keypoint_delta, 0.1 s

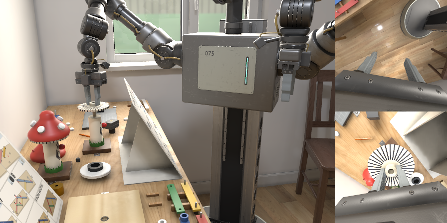R -294 321 1164, 0 100 0, 95 0 -32, 29. L 320 204 808, 0 100 0, 46 0 89, 72. Camera 518, 0 30 95, 100 1 0

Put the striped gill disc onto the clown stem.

R501512500527500491473500509 L500500500
